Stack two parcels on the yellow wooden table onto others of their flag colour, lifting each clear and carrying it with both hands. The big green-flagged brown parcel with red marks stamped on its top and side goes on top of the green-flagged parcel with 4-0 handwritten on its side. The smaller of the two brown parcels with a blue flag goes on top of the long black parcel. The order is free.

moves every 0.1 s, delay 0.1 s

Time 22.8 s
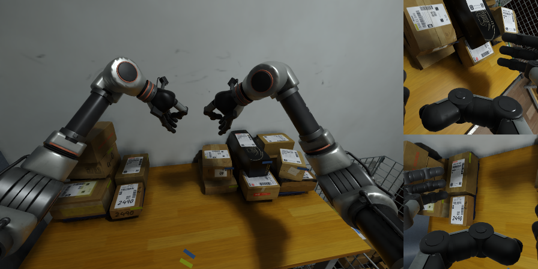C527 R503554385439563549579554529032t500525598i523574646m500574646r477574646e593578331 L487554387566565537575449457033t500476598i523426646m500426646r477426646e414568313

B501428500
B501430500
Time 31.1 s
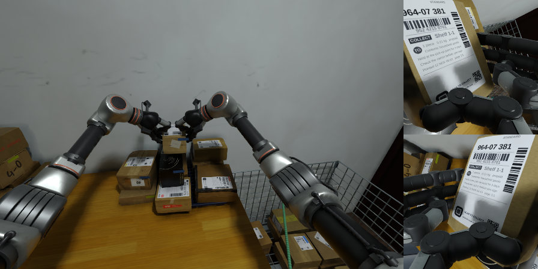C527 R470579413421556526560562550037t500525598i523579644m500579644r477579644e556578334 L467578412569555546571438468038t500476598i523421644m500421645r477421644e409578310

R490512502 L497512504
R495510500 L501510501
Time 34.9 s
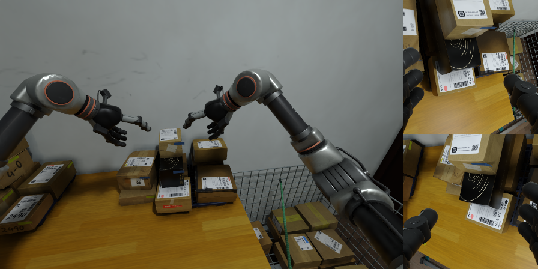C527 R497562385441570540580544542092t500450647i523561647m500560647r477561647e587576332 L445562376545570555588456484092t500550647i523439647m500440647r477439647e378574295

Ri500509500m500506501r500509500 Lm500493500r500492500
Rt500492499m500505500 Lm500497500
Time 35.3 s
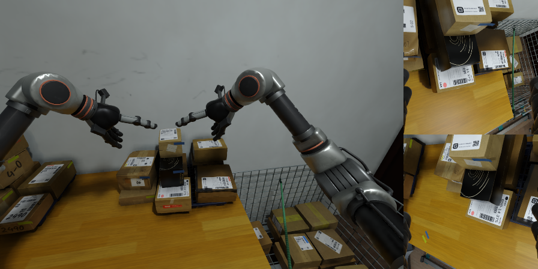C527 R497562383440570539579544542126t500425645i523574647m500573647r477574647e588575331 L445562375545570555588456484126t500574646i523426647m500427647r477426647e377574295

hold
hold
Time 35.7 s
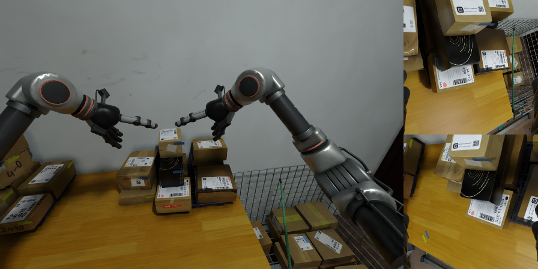C527 R497562383440570539579544542126t500424645i523574647m500575647r477574647e588575331 L445562375545570555588456484126t500575645i523426647m500426647r477426647e377574295

hold
hold
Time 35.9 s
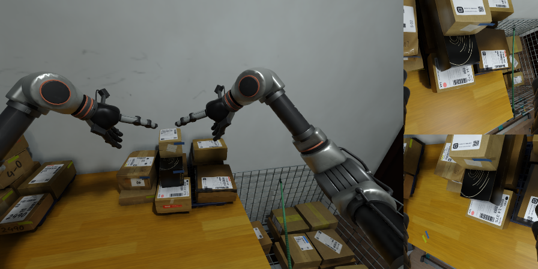C527 R497562383440570539579544542126t500424645i523574647m500575647r477574647e588575331 L445562375545570555588456484126t500575645i523426647m500426647r477426647e377574295

hold
hold
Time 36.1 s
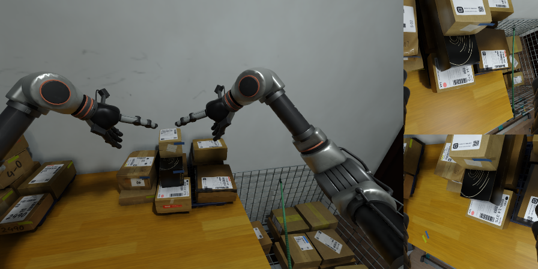C527 R497562383440570539579544542126t500424645i523574647m500575647r477574647e588575331 L445562375545570555588456484126t500575645i523426647m500426647r477426647e377574295

done
